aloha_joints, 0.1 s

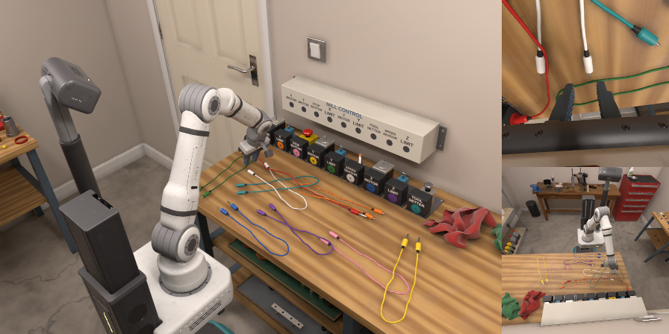R joints -13 26 107 31 43 -91, 565 197 59, 5 37 -93, -99 15 0, 30. Torso joints 382. Base. Camera -434 -910 1110, 54 60 -59, 69 -71 -9
[-0.229, 0.460, 1.870, 0.544, 0.742, -1.587, 0.27, 0.382, 0.000, 0.000, 0.000]

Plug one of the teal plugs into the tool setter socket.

[-0.216, 0.461, 1.881, 0.549, 0.768, -1.683, 0.27, 0.382, 0.000, 0.000, 0.000]
